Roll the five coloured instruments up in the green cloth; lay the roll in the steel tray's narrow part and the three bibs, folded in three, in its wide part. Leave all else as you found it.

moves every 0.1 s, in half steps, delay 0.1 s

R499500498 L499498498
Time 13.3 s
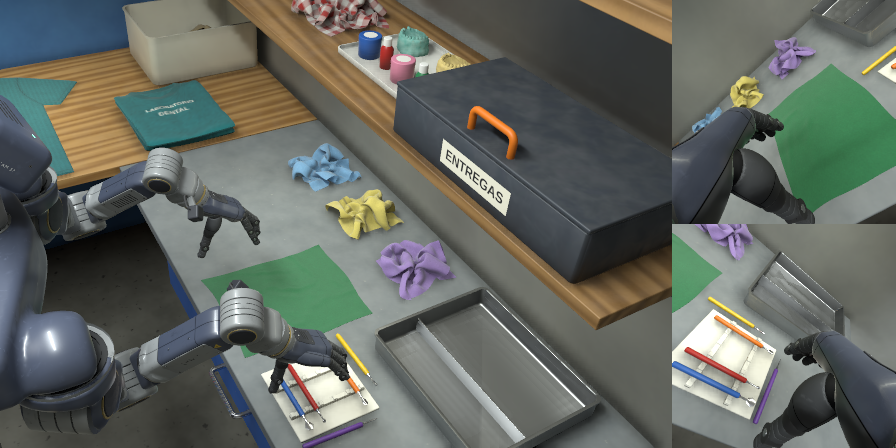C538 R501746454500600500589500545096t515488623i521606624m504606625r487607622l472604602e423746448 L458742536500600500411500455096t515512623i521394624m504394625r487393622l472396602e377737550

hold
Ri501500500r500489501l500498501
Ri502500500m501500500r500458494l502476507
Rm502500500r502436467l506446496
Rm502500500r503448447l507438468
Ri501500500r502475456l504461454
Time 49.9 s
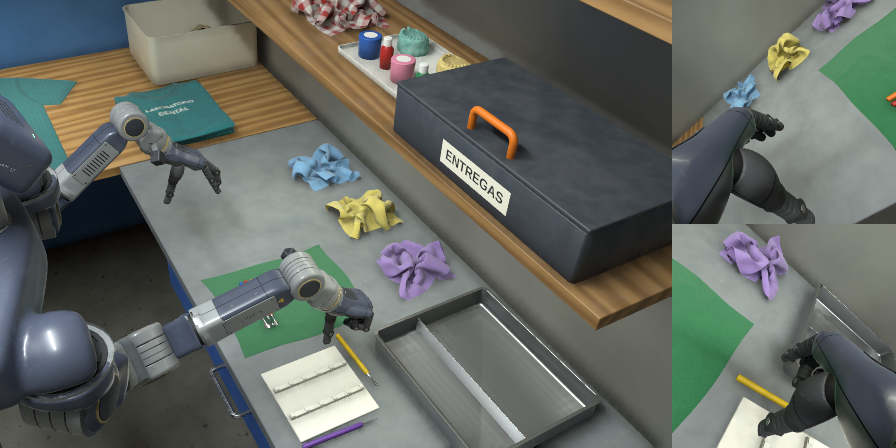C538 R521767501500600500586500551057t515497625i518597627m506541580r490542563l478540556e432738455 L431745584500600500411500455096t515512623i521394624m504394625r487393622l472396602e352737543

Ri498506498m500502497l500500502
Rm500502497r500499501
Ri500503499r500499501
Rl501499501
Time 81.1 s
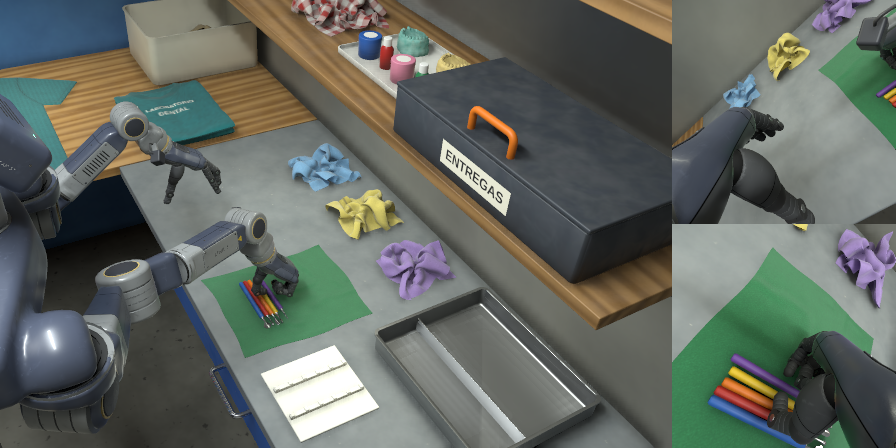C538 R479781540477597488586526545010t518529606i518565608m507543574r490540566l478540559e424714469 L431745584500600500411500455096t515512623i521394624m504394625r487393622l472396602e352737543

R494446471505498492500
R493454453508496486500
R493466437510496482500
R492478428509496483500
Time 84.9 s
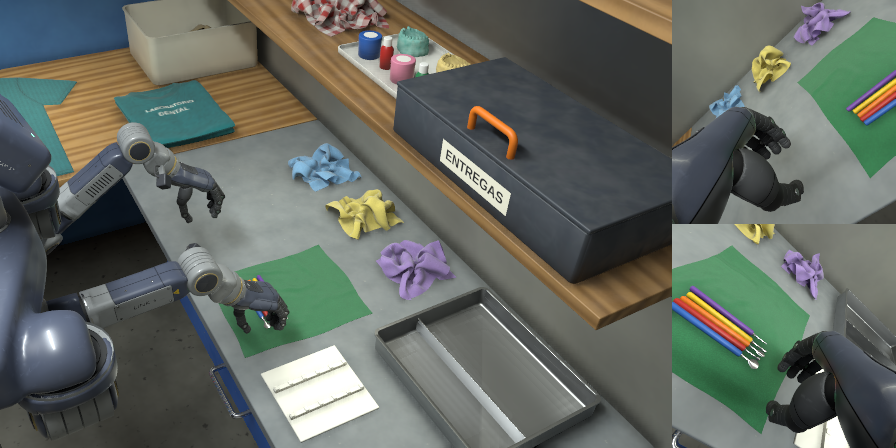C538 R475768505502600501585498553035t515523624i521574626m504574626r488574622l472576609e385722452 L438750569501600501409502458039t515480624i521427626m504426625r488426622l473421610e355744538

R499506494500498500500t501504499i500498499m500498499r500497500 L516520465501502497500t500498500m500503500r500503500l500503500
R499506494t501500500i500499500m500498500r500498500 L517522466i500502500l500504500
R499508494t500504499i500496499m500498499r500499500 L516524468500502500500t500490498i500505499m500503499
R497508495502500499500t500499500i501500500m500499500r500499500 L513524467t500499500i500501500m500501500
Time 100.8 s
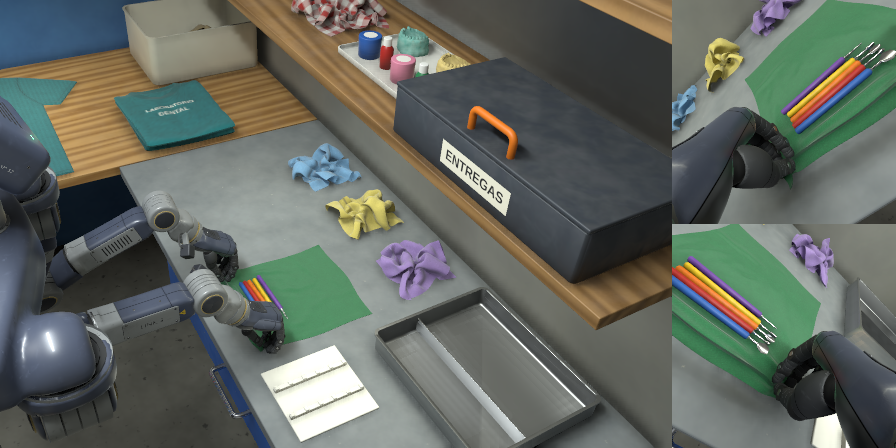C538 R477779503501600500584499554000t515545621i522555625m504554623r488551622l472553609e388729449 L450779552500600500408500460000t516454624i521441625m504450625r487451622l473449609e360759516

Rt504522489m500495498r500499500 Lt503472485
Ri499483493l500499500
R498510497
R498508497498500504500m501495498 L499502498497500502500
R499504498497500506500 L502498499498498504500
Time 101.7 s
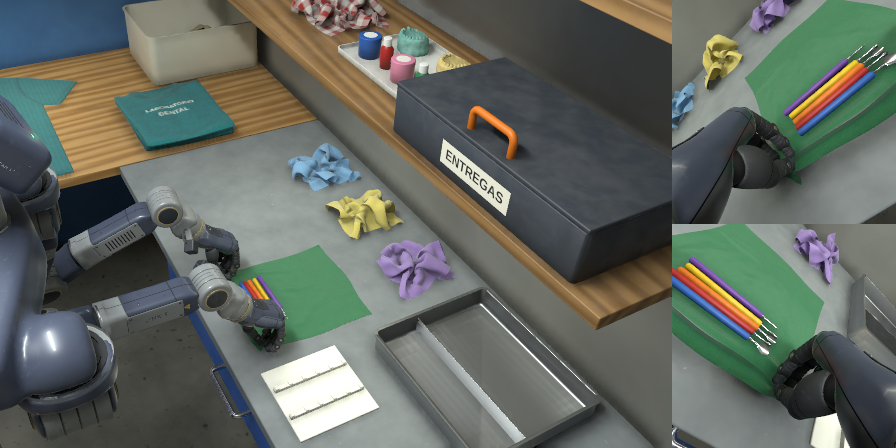C538 R477778504497600498584504554000t515545622i521555625m504553624r488550622l472552609e389727452 L451777552497600498409496460000t516454624i521441625m503452625r487451622l473449609e361757521

R505484501500500500500t504523488l500499500 L504484500
R503490501i499482493 L504488500
R502494499
Ri497483493
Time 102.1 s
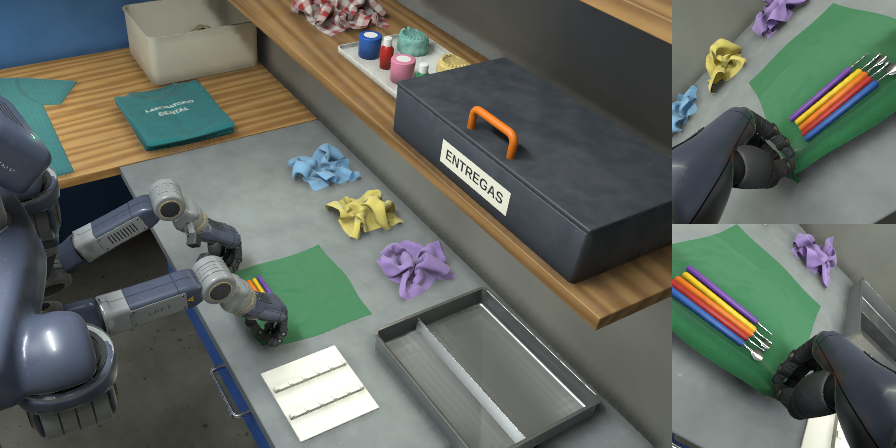C538 R478775504496600497584505554000t515546622i525554625m503553624r488549622l472551609e391725454 L452774553497600498409496460000t516454624i521441625m503452625r487452622l473449609e362755525

Rt504522489m501493497r500499500
Rl500499500
hold
Ri497484493
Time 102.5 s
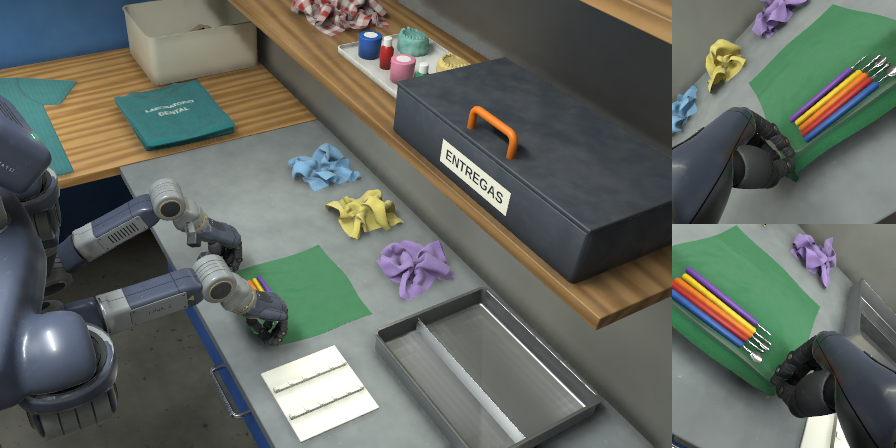C538 R478775504496600497584505554000t513548621i523553625m503555625r488549622l472551609e391725454 L452774553497600498409496460000t516454624i521441625m503453625r487452622l473449609e362755525

hold
R502498499t505520489 L500498500
R504496500499500503500 L503496501499500503500
R508494502497500506500 L505494501497500506500
R511492503495500508500 L509492504498500508500
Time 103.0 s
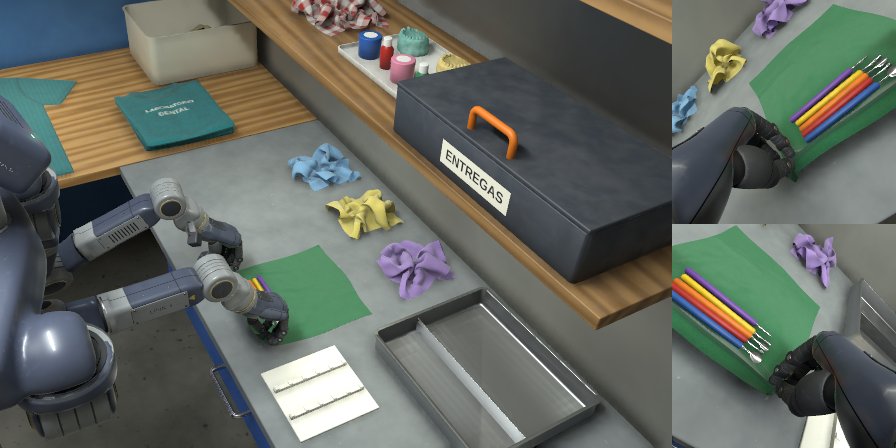C538 R479774505495600497584506554000t514548621i525552625m503555625r488549622l472550609e391725455 L452774553496600497409495460000t516454624i521441625m503453625r487452622l473449609e363755526

R513492506495500508500 L512490505498500508500
R513492506497500506500 L513492506496500509500
R513494506497500506500 L513494506495500508500
R515498505495500508500 L515496505497500506500
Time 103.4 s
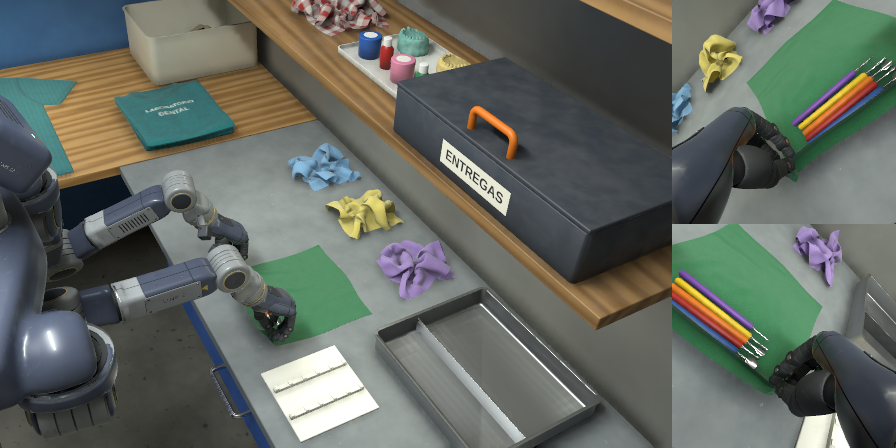C538 R481773506490599493584512554000t514548621i525552625m503555625r488549622l472550609e396721459 L455772554489599495409488460000t516454624i521441625m503453625r487452622l473449609e367751534

R516500504495500508500 L515498505498498508500
R517500506495500508500r500499500 L515500505496500509500
R517500506495500508500m501491496 L516500507496500509500
R517500506495500508500e534482517 L518500508498500508500
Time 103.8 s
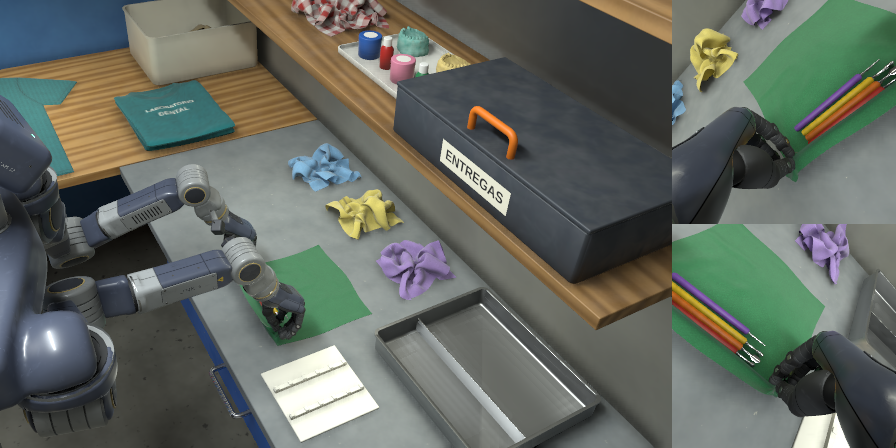C538 R485773508484598489583519553000t514548621i525552625m503555625r488548622l472550609e403719463 L458772556483598492410481461000t516454624i521441625m503453625r487452622l473449609e372747540

R518502508495500508500t505521489 L518502508497500506500
R518502508495500508500 L517502509497500506500
R517504506497500506500 L516502507498500508500
R517504506497500506500 L516504507498500508500
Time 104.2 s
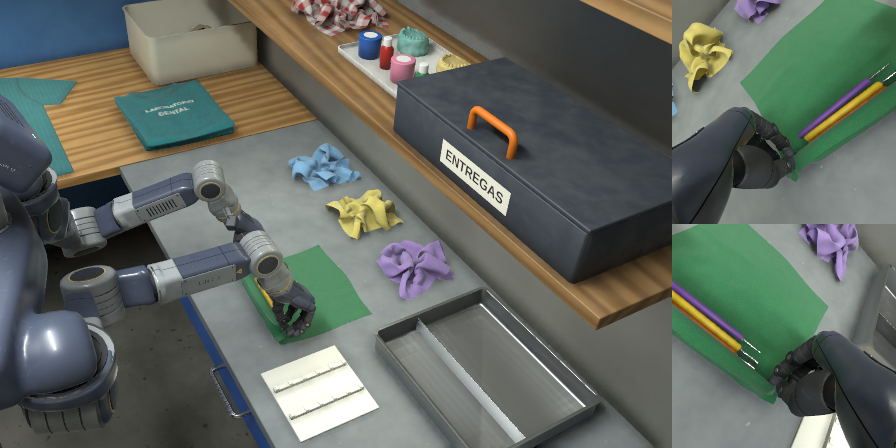C538 R489773510477596485581527552000t514549621i525552625m503555626r488548622l472550609e413715467 L463773558476596489412473461000t516454624i521441625m503453625r487452622l473449609e380742545

R515504505 L515504505499500505500
R511504503498500504500 L511504503498500504500
R507504500 L506502503
L503500501
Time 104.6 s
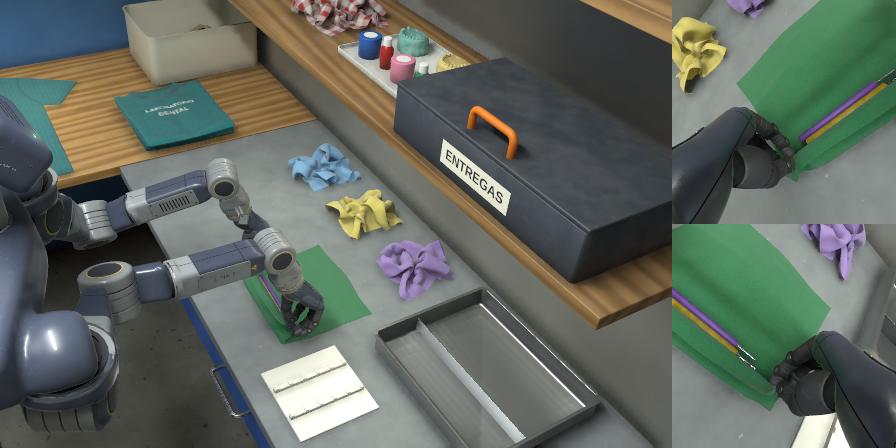C538 R492775511474595483580531551000t514549621i525552625m503555626r488548622l472550609e417715468 L465774559472595487413469462000t516454624i521441625m503453625r487452622l473449609e383741547

hold
hold
hold
hold
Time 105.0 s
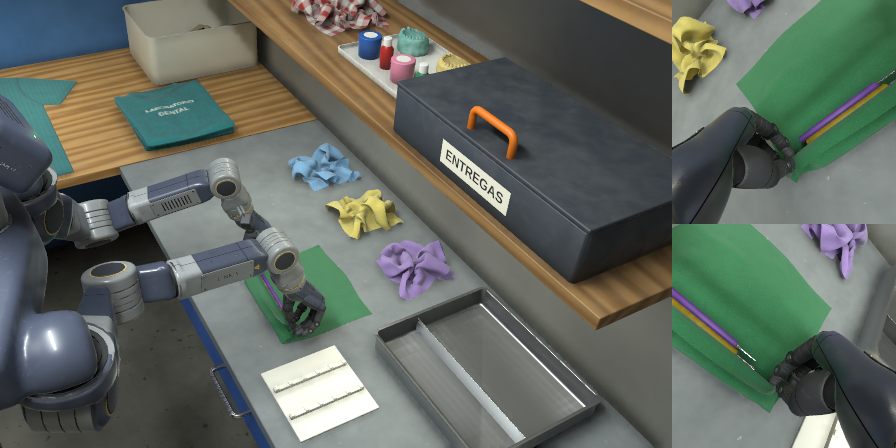C538 R492775512473595483580532551000t514549621i525552625m503555626r488548622l472550609e418715468 L466774560472595487413469462000t516454624i521441625m503453625r487452622l473449609e384740547

L497500499
hold
hold
hold
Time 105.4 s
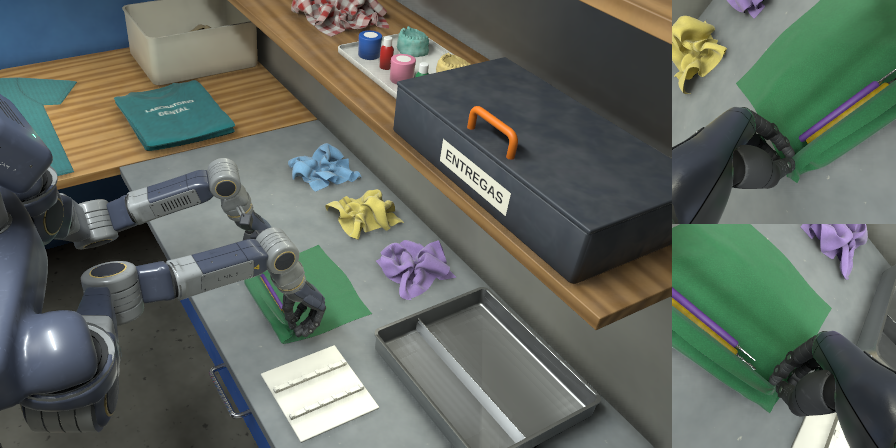C538 R492775512473595483580532551000t514549621i525552625m503555626r488548622l472550609e418715468 L466774560472595487413469462000t516454623i521441625m503453625r487452622l473449609e383741547

R502498499 L502498499502500499500
R504498500501500497500 L503498501
R506498499504500495500 L504498500502500496500
R504498500504500495500 L505498501504500495500
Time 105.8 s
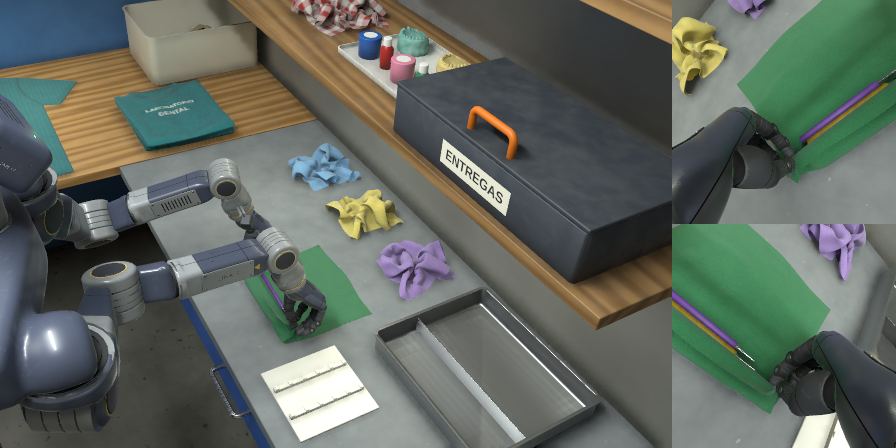C538 R493775512475596484580530552000t514549621i525552625m503555626r488548622l472550609e418715468 L466774560473596488413470461000t516454624i521441625m503453625r487452622l473449609e383741547

R505498501503500494500 L505498501504500495500
R507498500505500492500 L505498501503500494500
R506498499503500494500 L505500501503500494500
R504498500503500494500 L505500501503500494500
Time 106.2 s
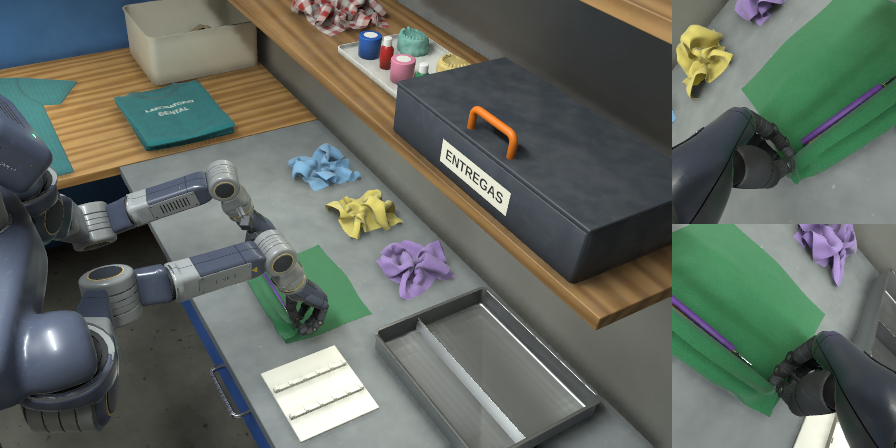C538 R495775513479597486582525552000t514549621i525552625m503555626r488548622l472550609e417716467 L468774561477597490412475461000t516454623i521441625m503453625r487452622l473449609e383741546

R504500500506500494500 L503500501503500494500
R504502500504500495500 L503500501503500494500e492502498
R504502500503500494500 L503502501505500492500e493502500
R503502498503500494500 L503502501503500494500
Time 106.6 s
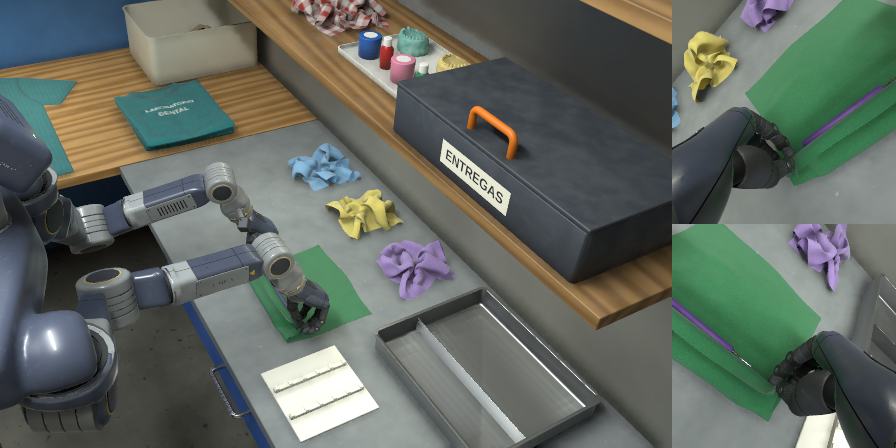C538 R496775514484598489583519553000t514549621i525552625m503555626r488548622l472550609e416718466 L469775562482598493410481460000t516454623i521441625m503453625r487452622l473449609e381743545

R502502499504500495500 L503502501503500494500
R502502499504500495500 L503502501
R501502497502500496500 L502502499502500496500
R501502497502500496500 L499502498
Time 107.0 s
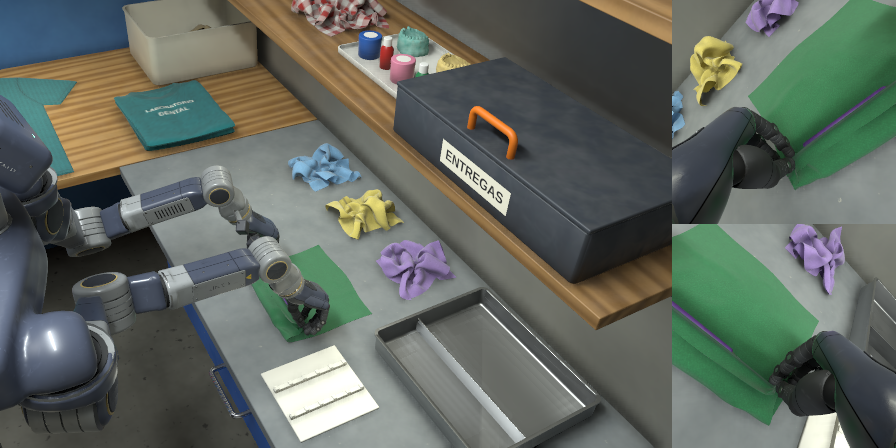C538 R497776514487599492583515553000t514549621i525552625m503555626r488548622l472550609e414719466 L470776562486599494409485460000t516454623i521441625m503453625r487452622l473449609e380744544

R501500497 L499500498501500497500
hold
L499498498
hold
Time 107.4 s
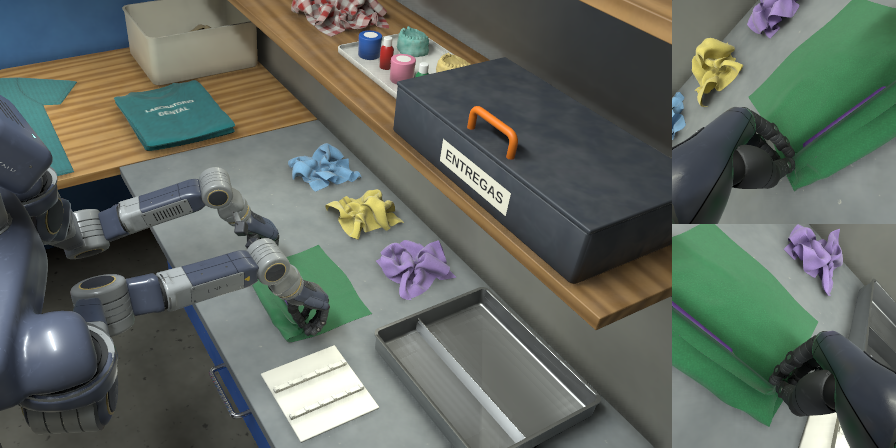C538 R497776514488599492583514553000t514549621i525552625m503555626r488548622l472550609e414720465 L470776562487599495409486460000t516454623i521441625m503453625r487452622l473449609e379745543

hold
R504500500502500496500e501496502 L503498501502500496500
R508500502503500494500 L508498502503500494500
R510498501505500492500 L509500504505500492500
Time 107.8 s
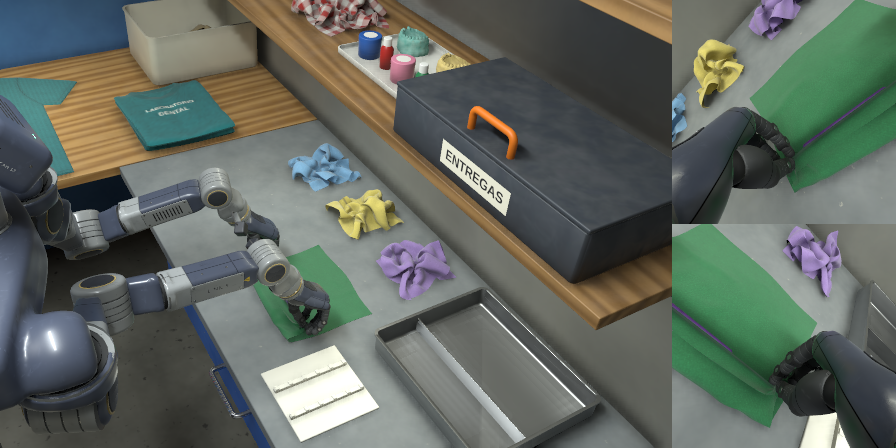C538 R498776515491599494584511554000t514549621i525552625m503555626r488548622l472550609e414719465 L471776563490599496409489460000t516454623i521441625m503453625r487452622l473449609e379745543

R510500501505500492500 L509500504505500492500
hold
R502498499502500499500
R501498497 L499498498
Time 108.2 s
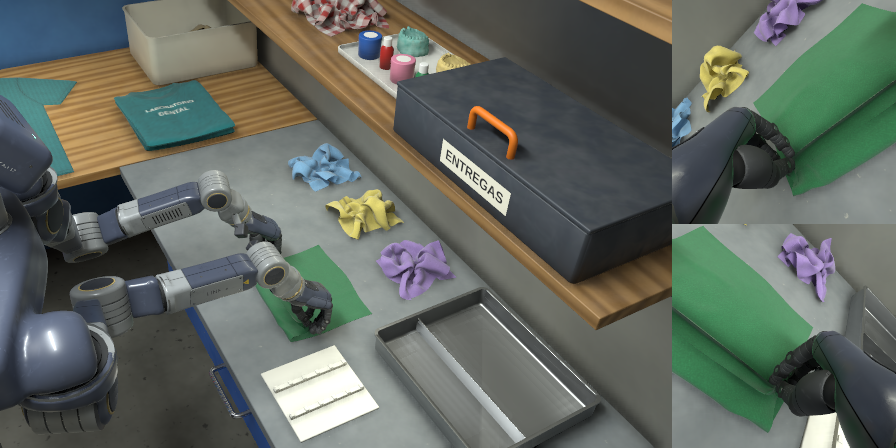C538 R500776515494600496584507554000t514549621i525552625m503555626r488548622l472550609e413720465 L473776564493600497409493460000t516454623i521441625m503453625r487452622l473449609e379746542

hold
Rt505520489 Lt503473486m502507496r500499500
R502500499501500497500t504511494i495491495m502496497r499505501l499504501 L502498499501500497500t501483491i499510496m502501497r500495500l499496500
R504500500t502493501i496504499m501505499r500510500l499513501 L504498500t500504498i499500499m500490500r500491500l499489501
R504498500502500496500t501479503i497512500m501511499r499522502l499516500 L505498501502500496500t499519501i500493500m501480502r499479502l499484500
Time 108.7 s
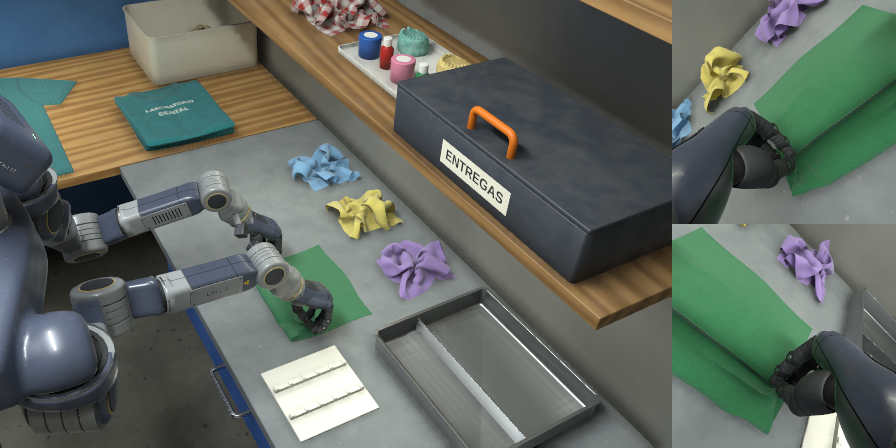C538 R500777516495600496584506554000t513549621i523553625m503556626r487550622l472552610e413721465 L473776564494600498409494460000t517453623i521440625m504451625r487449622l472447609e379746542

R504498500t503476504i499514500m501511499r500516501l501515499 L505498501502500496500t498522502i500492501m500483501r500484500l500485500
R504498502503500498500t502480503i499512501r500510499 L504498500502500496500t498519502i500492501m501488500r501490499l500491499
R504498502502500496500t500492501i500506501m500504501 L506498499t499507500i500497500m500496499l501496499
R505498501502500496500t500499500i500501500m500501501 L506500499501500497500t500501500m500499500
